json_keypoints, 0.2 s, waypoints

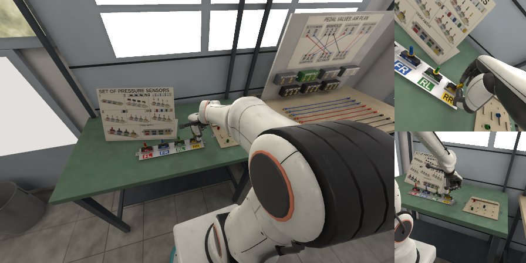R 548 -22 918, 0 0 -100, 100 1 0, 7, tips 25 46 155, 25 87 156, 9 61 105, -14 57 94, -30 55 85. Base. Camera 19 132 1492, 68 -21 -70, -30 -95 0
{"arm": {"points": [548.4, -21.9, 1037.6, 534.7, -22.3, 917.7, 561.3, -22.1, 917.6], "thumb": [24.7, 46.3, 154.6], "index": [24.9, 87.3, 156.4], "middle": [8.6, 61.2, 104.9], "ring": [-13.7, 57.0, 93.8], "little": [-29.9, 55.4, 84.5]}, "base": [0.0, 0.0, 0.000]}

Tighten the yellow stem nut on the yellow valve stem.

{"arm": {"points": [549.2, -23.2, 1037.0, 536.1, -24.3, 917.0, 562.1, -20.9, 917.0], "thumb": [24.7, 47.0, 154.1], "index": [25.1, 86.4, 156.1], "middle": [8.4, 61.5, 105.3], "ring": [-13.7, 56.7, 93.2], "little": [-30.0, 55.8, 84.1]}, "base": [0.0, 0.1, 0.000]}
